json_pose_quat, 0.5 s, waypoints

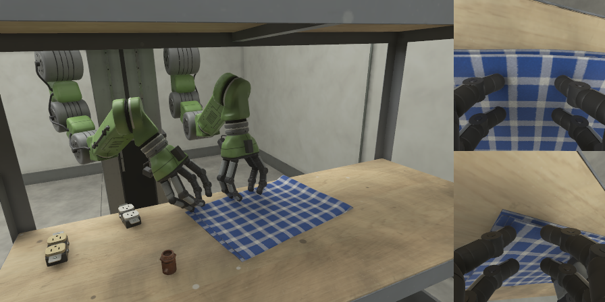R 556 100 981, 27 51 -82, -70 69 19, 22, tips 18 -20 147, 18 19 147, -18 19 147, -18 -19 147. L 558 223 977, 17 3 -98, -19 98 0, 46, tips 18 31 147, 18 -31 147, -18 -31 147, -18 31 147. Camera 1174 -61 1298, -89 34 -30, 37 93 -4
{"right": {"position": [0.556, 0.100, 0.981], "rotation": [0.229, -0.343, 0.889, 0.197], "gripper": 0.022, "thumb": [0.018, -0.020, 0.147], "index": [0.018, 0.019, 0.147], "middle": [-0.018, 0.019, 0.147], "ring": [-0.018, -0.019, 0.147]}, "left": {"position": [0.558, 0.223, 0.977], "rotation": [0.089, -0.095, 0.991, 0.009], "gripper": 0.046, "thumb": [0.018, 0.031, 0.147], "index": [0.018, -0.031, 0.147], "middle": [-0.018, -0.031, 0.147], "ring": [-0.018, 0.031, 0.147]}}

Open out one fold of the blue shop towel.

{"right": {"position": [0.556, 0.101, 0.969], "rotation": [0.230, -0.342, 0.889, 0.197], "gripper": 0.019, "thumb": [0.018, -0.018, 0.146], "index": [0.018, 0.018, 0.147], "middle": [-0.018, 0.018, 0.147], "ring": [-0.018, -0.018, 0.147]}, "left": {"position": [0.557, 0.222, 0.967], "rotation": [0.087, -0.095, 0.992, 0.007], "gripper": 0.047, "index": [0.018, -0.032, 0.147], "middle": [-0.018, -0.032, 0.147], "ring": [-0.018, 0.032, 0.147]}}
